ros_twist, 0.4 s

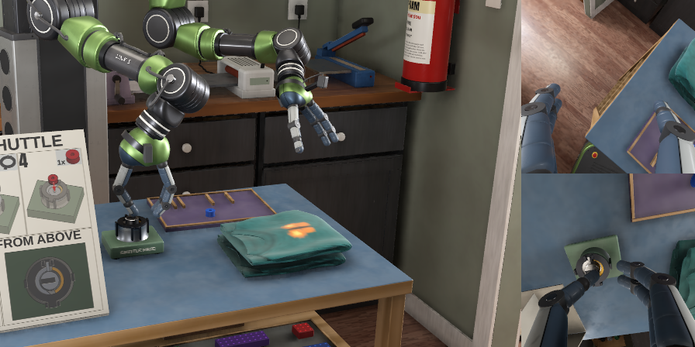R 603 -138 941, 1 0 -100, 36 93 0, 24, tips 0 -21 146, 12 20 147, -12 20 147. L 544 320 984, 53 11 -84, 36 -93 10, 126, tips 0 75 145, 12 -74 147, -12 -74 147. Base. Camera 1860 -840 1497, -75 58 -32, 60 80 3

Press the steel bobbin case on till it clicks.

right_twist: {linear: {x: 0.001, y: -0.001, z: 0.019}, angular: {x: 0.00, y: 0.00, z: 0.00}}
right_gripper: {position: 0.024}
right_thumb: {thumb_x: 0.000, thumb_y: 0.000, thumb_z: 0.000}
right_index: {index_x: 0.000, index_y: 0.000, index_z: 0.000}
right_middle: {middle_x: 0.000, middle_y: 0.000, middle_z: 0.000}
left_twist: {linear: {x: 0.001, y: 0.000, z: -0.001}, angular: {x: 0.00, y: 0.00, z: 0.00}}
left_gripper: {position: 0.126}
left_thumb: {thumb_x: 0.000, thumb_y: 0.000, thumb_z: 0.000}
left_index: {index_x: 0.000, index_y: 0.000, index_z: 0.000}
left_middle: {middle_x: 0.000, middle_y: 0.000, middle_z: 0.000}
cmd_vel: {linear: {x: 0.000, y: 0.000}, angular: {z: 0.000}}
